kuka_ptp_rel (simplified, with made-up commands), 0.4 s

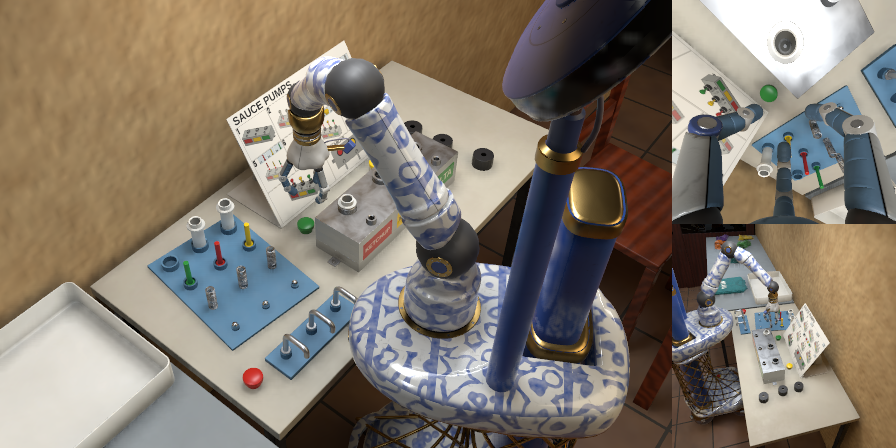R joints 12 29 -37 112 24 46 -138, 373 -283 971, 0 0 -100, 25 97 0, 55, tips 0 -36 147, 31 18 147, -31 18 146. Torso joints 579. Base. Camera 90 937 2153, 13 -68 -72, -99 -17 -1

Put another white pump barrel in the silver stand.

PTP_REL {A1 -5.79, A2 9.01, A3 1.18, A4 -14.76, A5 2.57, A6 7.13, A7 12.19}
GRIP(55.9)
